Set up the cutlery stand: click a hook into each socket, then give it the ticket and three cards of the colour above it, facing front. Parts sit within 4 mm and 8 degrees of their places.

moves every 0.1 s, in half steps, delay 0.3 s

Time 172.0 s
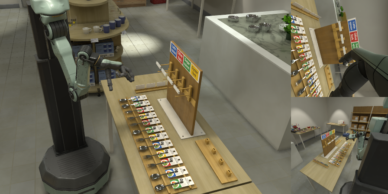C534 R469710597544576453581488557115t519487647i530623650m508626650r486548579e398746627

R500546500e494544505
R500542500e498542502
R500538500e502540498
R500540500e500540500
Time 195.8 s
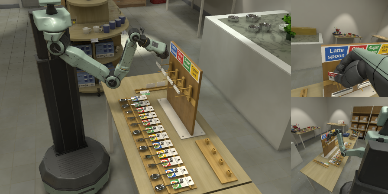C534 R530703675523585547596489473000t519548648i530563650m508565649r486551567e451737654

R505496425499466508500
R508498433499468506500
R512502455500478504500
R516508480500490502500
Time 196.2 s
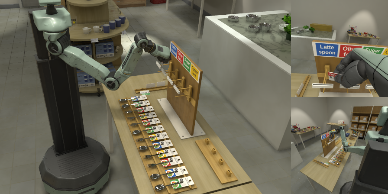C534 R530702657503587550600495502000t519548648i530563650m508565649r486551567e454728636

R514508499
R506504503
Rt503512496i499493497m499495498
hold
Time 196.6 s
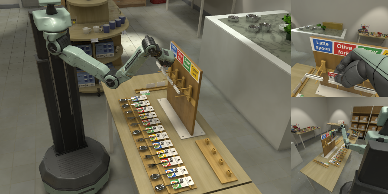C534 R532702647491587549598499520000t519548648i530563650m508565649r486551567e455720628

hold
R500502500500500498500
R498508500502500496500
R496510500
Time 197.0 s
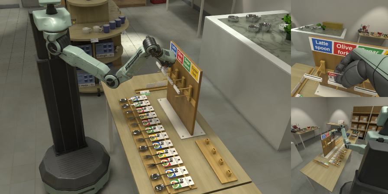C534 R533703647492587549598498520000t520548648i531563650m508565649r486551567e455720628

R498508498
R500506498
R500504500
hold
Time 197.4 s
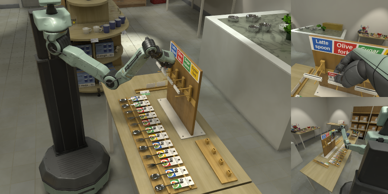C534 R533704647493587549598496520000t520548648i531563650m508565649r486551567e454722628

hold
hold
R500502500502500498500
R500504500504500498500
R500510498508500499500
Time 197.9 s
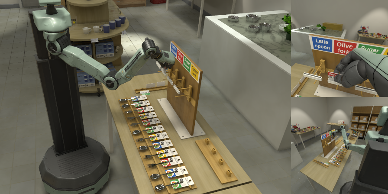C534 R533705647493587549598496520000t520548648i531563650m508565649r486551567e454723628

R500514496510500501500
R501514494
R502512496502500502500
R500508500
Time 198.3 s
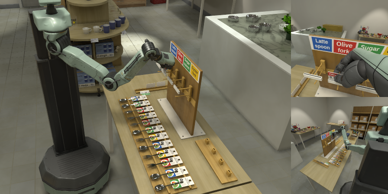C534 R533707647494585553598495519000t520548648i531563650m508565649r486551567e453724628

hold
hold
hold
Rt501506498i499496499m500497499
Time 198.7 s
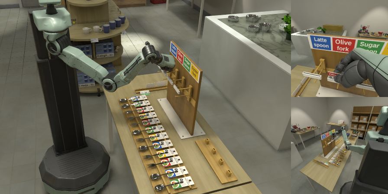C534 R533709646493583555598496519000t520548648i531563650m508565649r486551567e452726627

R500502500t501500500i500499500m500499500
Rt500499500i500501500m500501500
hold
R500496500t500499500i500501500m500501500
R500488502i500501500m500502500
R498470502t500495500i500505500m500505500r500500501
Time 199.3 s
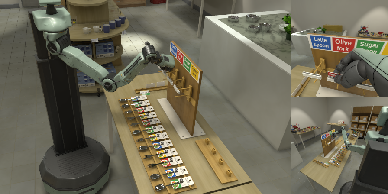C534 R533709646493584555598496519000t520546649i532565650m508566650r486551567e452726627

R496454502t500494500i500508500m500506500r500498506
R483452516504506496500i499507500r500497508
R471464535505514493500r500497508
R460486548507518493500r500499506
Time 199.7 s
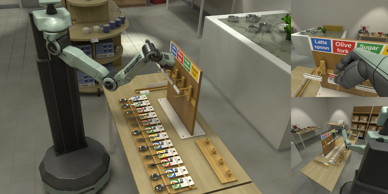C534 R533705646493583555598496519007t520543649i531568650m508570650r486551568e453724627

R453504557507520493500r500500504
R451516559509522491500r500500503
R448518563509524491500r500500502
R444518565509526491500t499499500
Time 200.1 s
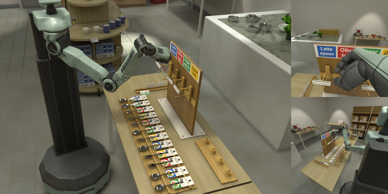C534 R526699654503581558599490508014t520540649i530573650m508573650r487548577e452728629

R440520572509526491500
R439524578511528491500
R445534579511530493500
R457548576508532495500
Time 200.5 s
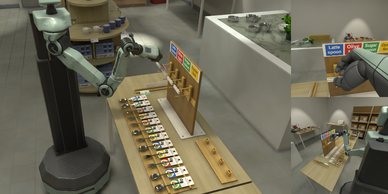C534 R515702669522576561598483487015t520539649i530573650m508573650r487548580e443744640

R474562571506534501500
R492574563505534506500
R503586558501534510500
R507592558501534512500
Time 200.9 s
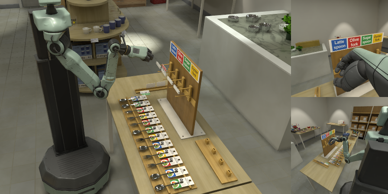C534 R505710685540570559590479462015t519539649i530573650m508573650r487548580e430760657

R510594559501534512500
R512596559501536512500
R511596557501536512500
R511594557501536512500
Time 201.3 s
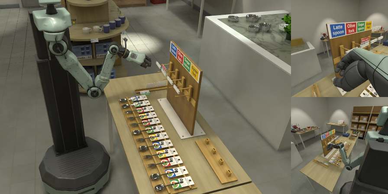C534 R506729698549572548579487440016t519539649i530573650m508573650r487548580e414769673

R511592557501536512500
R511592557501536512500
R511592557501536510500
R511590557503534510500
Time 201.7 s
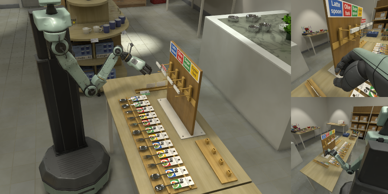C534 R508751710554577535560494420016t519539649i530573650m508573650r487548580e404772681

R513582551503530510500
R519570536501520508500
R520554520501510506500
R511526507
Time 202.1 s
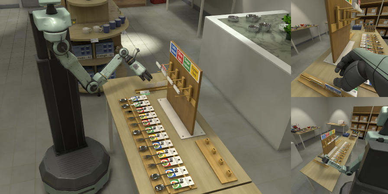C534 R511771722556580521537499407016t519539649i530573650m508573650r487548580e405770689

R502504500502500500500
hold
hold
R498518498
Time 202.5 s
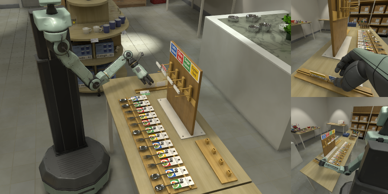C534 R514781726555582517530500404016t519539649i530573650m508573650r487548580e408767694

R496536496
R496536498
R500524500t500502500i500497500m500499500
R500514500t500505500i500494500m500495500
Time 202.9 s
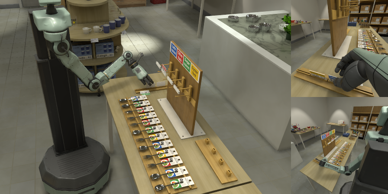C534 R514783726555582517530500405016t519539649i530573650m508573650r487548580e407767693

R500506500t500505500i500494500
Rt500505500i500493499m500495500
Rt500505500i500493500m500495500
Rt500505500i500495500m500495500
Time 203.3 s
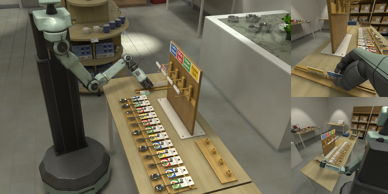C534 R513788726555582517530500405009t519542649i531569650m508570650r487548580e406769692

Rt500503500i500498500m500495500
Rt501507498i499496498m500498499r500500499
Rt502514495i498493497m500496497r500500496
R500496500496502500500t502520492i498490496m499493495
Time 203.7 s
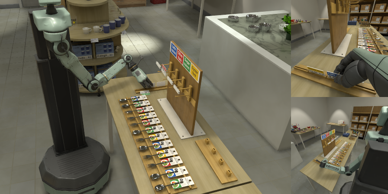C534 R513788726555582518530501405000t519546649i531564651m508565650r487548580e406769692

R500486500492504499500t502518493r500500496
R500464500492504497500t502519493i497489496m499492496r500500497
R500440500492502497500r500500497
R502420496494496499500r500501497
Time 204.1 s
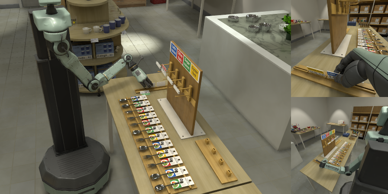C534 R513787726555582515529499404000t520548648i531563650m508564649r487548576e406768692

R505410491498490498500r500501497
R510410483498480500500
R514414479498468500500r500501497
R516416474500462498500
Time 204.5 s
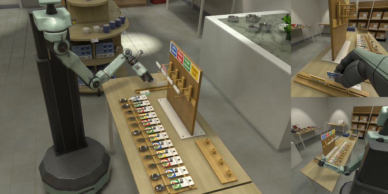C534 R514773725556582512530493405000t519548648i530563650m508564649r487549572e408766695

R517418472500462498500
R517418472498462498500r500501498
R518418474498462498500
R518418474500462500500
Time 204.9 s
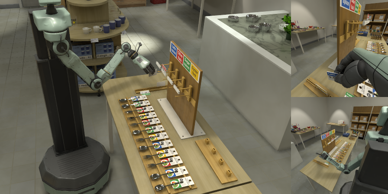C534 R517754721552582524552492415000t519548648i530563650m508564649r486550569e412765693

R518418474500462500500
R518418474500462498500
R520416474500460498500
R520416474500460500500
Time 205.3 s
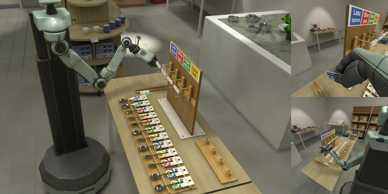C534 R520736716543582538574492433000t519548648i530563650m508564649r486551567e421762688

R519418472500462500500
R517426466498462500500
R514436459498462500500
R509452441498462502500
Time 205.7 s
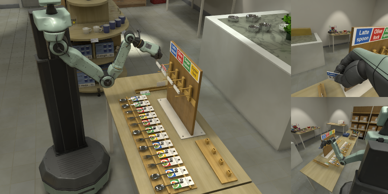C534 R524717711531582548591490459000t519548648i530563650m508564649r486551567e436752682

R503466423498462502500
R500480412496462502500
R497488404496462502500
R497490402496462502500
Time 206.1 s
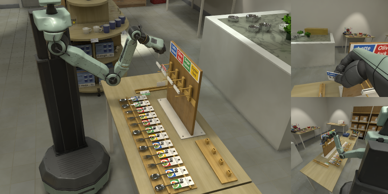C534 R526705700515584553599490487000t519548648i530563650m508564649r486551567e449740669

R497490408496464502500
R500496434496474502500
R503502464498484502500
R503504488
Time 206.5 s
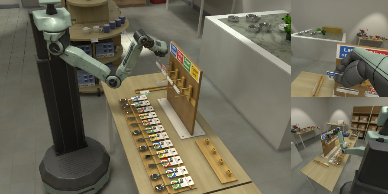C534 R525702679498586552598492517000t519548648i530563650m508564649r486551567e454733649

hold
hold
hold
R502502500500502502500
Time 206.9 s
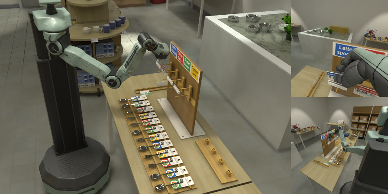C534 R525702672492586550596493527000t519548648i530563650m508564649r486551567e455728641

R502506498500504504500i498488495m499493497r500501500
R502510496501506508500
R502514496501508508500
R500512498
R498508500498502502500
